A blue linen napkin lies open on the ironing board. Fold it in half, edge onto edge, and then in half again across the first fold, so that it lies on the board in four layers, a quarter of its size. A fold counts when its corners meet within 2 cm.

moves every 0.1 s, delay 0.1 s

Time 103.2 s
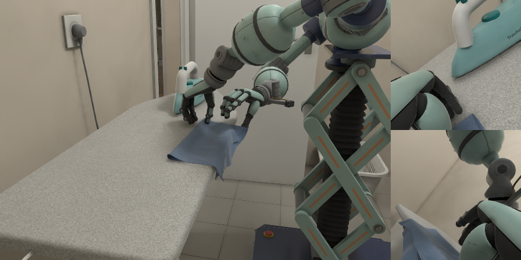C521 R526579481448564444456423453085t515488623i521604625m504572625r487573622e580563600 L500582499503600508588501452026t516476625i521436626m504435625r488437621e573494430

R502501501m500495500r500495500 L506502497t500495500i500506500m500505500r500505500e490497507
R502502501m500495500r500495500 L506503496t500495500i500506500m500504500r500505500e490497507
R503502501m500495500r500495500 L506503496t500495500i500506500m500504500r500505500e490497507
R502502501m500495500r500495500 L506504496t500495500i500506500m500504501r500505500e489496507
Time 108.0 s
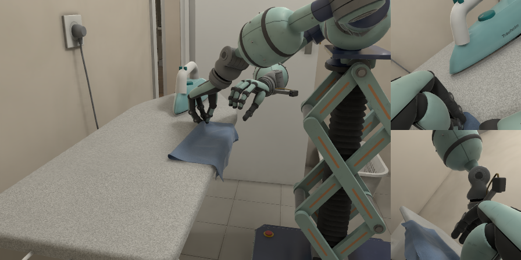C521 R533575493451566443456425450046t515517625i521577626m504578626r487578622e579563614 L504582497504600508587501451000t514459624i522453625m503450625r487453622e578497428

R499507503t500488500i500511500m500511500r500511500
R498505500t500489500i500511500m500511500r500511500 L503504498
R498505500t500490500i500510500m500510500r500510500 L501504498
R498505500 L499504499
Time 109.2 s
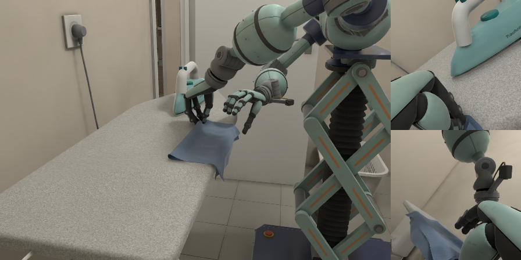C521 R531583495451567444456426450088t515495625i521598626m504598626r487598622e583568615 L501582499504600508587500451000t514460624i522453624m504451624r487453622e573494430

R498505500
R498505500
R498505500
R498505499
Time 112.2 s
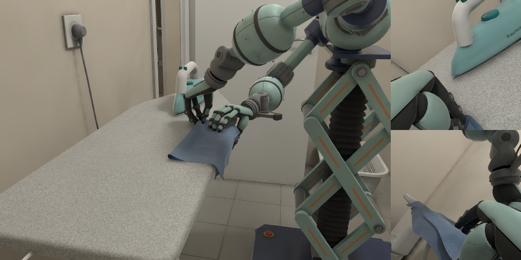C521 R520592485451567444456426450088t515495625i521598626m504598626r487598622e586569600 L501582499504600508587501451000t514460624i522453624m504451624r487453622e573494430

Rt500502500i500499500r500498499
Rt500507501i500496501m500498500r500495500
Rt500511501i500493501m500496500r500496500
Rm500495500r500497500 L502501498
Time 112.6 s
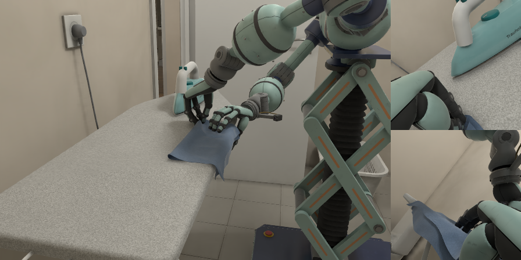C521 R520593485451567444456425450084t515500625i521599626m504599625r487595622e587570600 L501582499504600508587501451000t514460624i522453624m504451624r487453622e573494430

R500499500t500506501i500493501r500498500 L502498498
Rt500501500r500497500 L502494498
R503500500t500497499i500496500 L504493497
R505500500501500500500t500495499i499497500m500499500 L507495497
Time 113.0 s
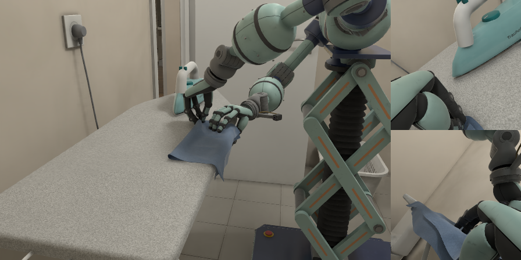C521 R520592485451566444456425450075t515507626i521596626m504596625r487593622e587570599 L501581498504600508587500451000t514460624i522453625m504450625r487453622e574494430

R506500499t500495499r500498500 L508497497
R506500499m501498500r500497500 L508498497
R506500499t500497499e498498500 L506498497
R505500499i501498500e497497500 L505499497
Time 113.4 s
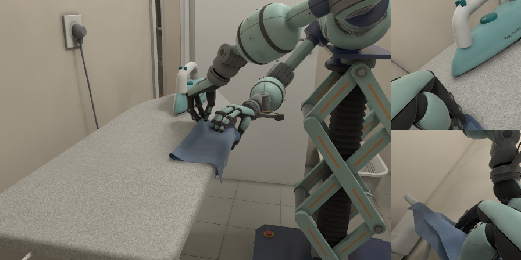C521 R521592484451567444456425450080t515501625i520596625m504596625r487592622e587570600 L503580498504600508587501452000t514460624i522453625m504450625r487453622e577495428

R503497499m500498500
R502494500
R499493501i500498500m500498500r500497500
R496493501t500501500m500498500
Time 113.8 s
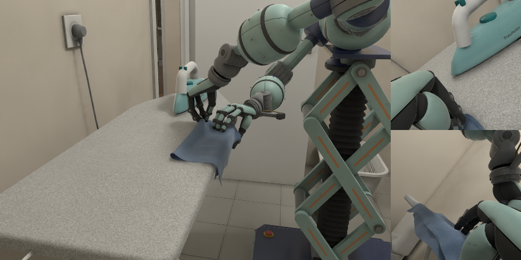C521 R522591484451567444456426449080t515500624i521594625m504594625r487590622e585569600 L503580497504600508587500452000t514460624i522453625m504450625r487453622e577496428

R495496501
R496498501i500499500r500499500
Rt500497500i500503500m500503500r500508500
Rt500495500i500505500m500505500r500510500
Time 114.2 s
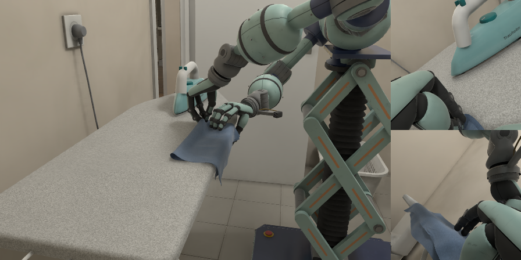C521 R520590485451567444456426449077t515501624i521593625m504593625r487588622e584567601 L503580498504600508587500451000t514460624i522453625m504450625r487453622e577496428

Rm500505500
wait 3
R502498500
hold
hold
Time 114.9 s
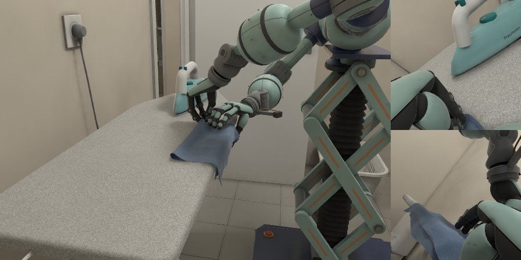C521 R520590485451567444456426449088t515496624i521598625m504598625r487598622e584567601 L503580498504600508587500451000t514460624i522453625m504450625r487453622e577496428

hold
L502498499t502494498i499501500m500498500r499496501
L501498500t501511501i500485503m500483502r498483503
L500498500t501531501i500465502m500466502r499465502
L499497500t501537500i500463500m501464500r500462499
L499494500i499474498r501475497
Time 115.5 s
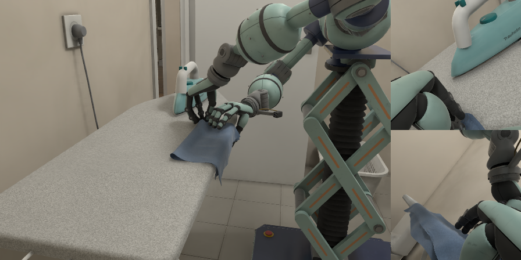C521 R520590485451567444456426449088t515496624i521598625m504598625r487598622e584567601 L503580498504600508587500451020t515470625i522438628m503433627r486436625e577495429

L499491500t500516499i499486498r502488497
L498485500t501511499i500494499
L496479499t500510499i500497499e489489509
L491471495500498503500t499508499r500499500e494489506
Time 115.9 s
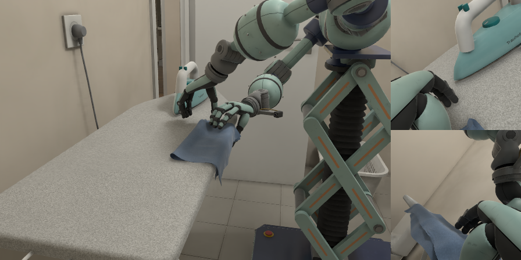C521 R520590484451567444457426449088t515496624i521598625m504598625r488599621e584567601 L501577499504600508587500451070t516495625i521410626m504410625r488410621e576493429

L487466490500496505500t498506499e498491503
L484464480500495507500t499499500
L484467470501494508500t499496501
L487478459501494509500t500495501
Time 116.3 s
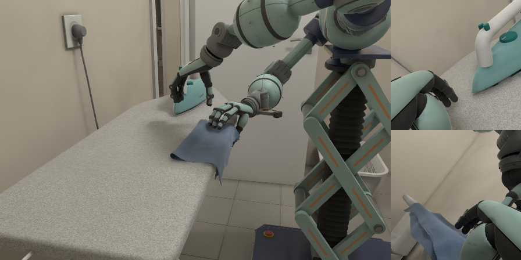C521 R520590485451567444456426449088t515496624i521598625m504598625r487598622e584567601 L495564495498600508589506455078t515502624i521409625m504410625r488409621e580494427

L491489451501495509500
L495499448501495508500
L497505449501495508500e517536496
L499510451500496507500
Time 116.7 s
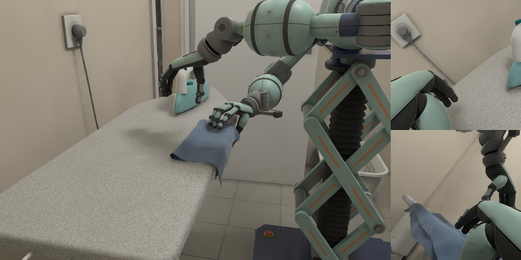C521 R520590485451567444456426449088t515496624i521598625m504598625r487598622e584567601 L489559477485598510591518462073t515498625i521409625m504410625r488409621e592514421

L500512452500496506500
L499512453500497505500
L499515453500498504500
L499517457
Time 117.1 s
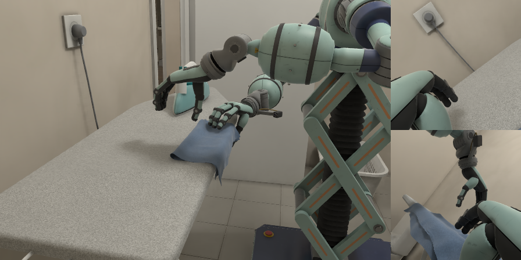C521 R520590485451567444456426449088t515496624i521598625m504598625r487598622e584567601 L487564456476597509591526468073t515497625i521409625m504410625r488409621e602530421

L500519464
L500521475
L501522484
L502520491
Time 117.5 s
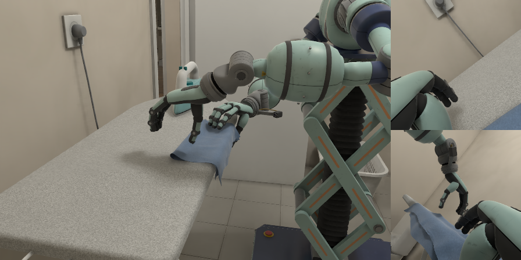C521 R520590485451567444456426449088t515496624i521598625m504598625r487598622e584567601 L485572441474596509591528469073t515497625i521409625m504410625r488409621e603534422

L502515496
L503508500
hold
L502501501
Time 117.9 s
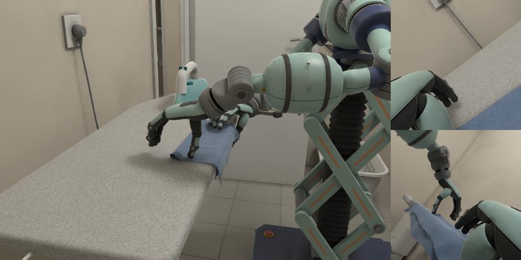C521 R520590485451567444456426449088t515496624i521598625m504598625r487598622e584567601 L485578438474596509591528469073t515498625i521409625m504410625r488409621e602535423

L500500501
R501499500 L498500501
L498500501
L499500501t499498500
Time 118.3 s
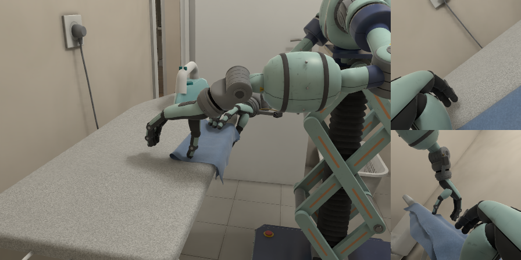C521 R520590485451567444456426449088t515496624i521598625m504598625r487598622e584567601 L483578438474596509591527468074t515498624i521409625m504410625r488409621e601534423

L500500501
L502496501
L503490501t499498500e490491499
L504481503t500499500
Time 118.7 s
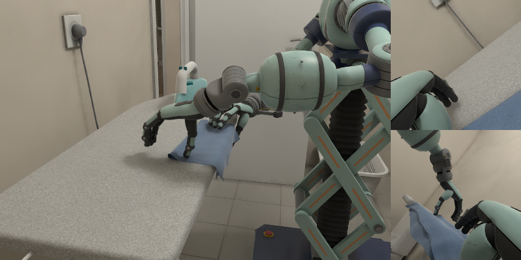C521 R520590485451567444456426449088t515496624i521598625m504598625r487598622e584567601 L482578438474596509591527468073t515497624i521409625m504410625r488409621e599533423

L504476505
L505482506t501501500
hold
L504499502
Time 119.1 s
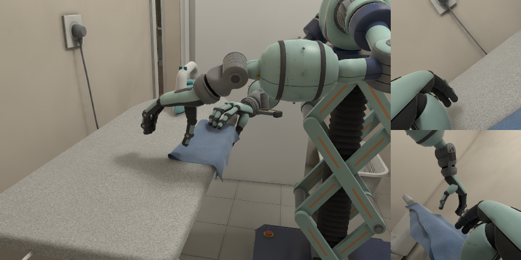C521 R520590485451567444456426449088t515496624i521598625m504598625r487598622e584567601 L482571439474596509591528469072t515497624i521409625m504410625r488409621e600531422

hold
hold
R503496500t500502500i500498500m500499500r500498500 L505494508500501499500t500499500i500501500m500501500r500502500
R505493500t500505500i500494500m500495500r500495500 L505490514t500495500i500505500m500505500r500505500
